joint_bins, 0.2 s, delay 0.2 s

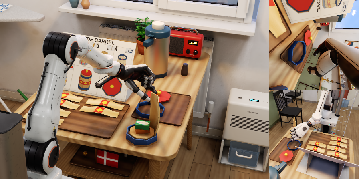R joints -1 26 100 -96 45 36, 741 -176 862, 0 -77 -64, 100 0 1, 38, tips 21 26 177, 21 108 178, 9 62 106, -14 57 94, -30 55 84. Torso joints 361. Base. Camera -861 -647 1772, 83 29 -47, 34 -94 4

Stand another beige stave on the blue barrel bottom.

128 128 128 128 128 128 71 128 128 128 128 128 128 128 128 128 128 128 128 128 128 128 128 111 167 132
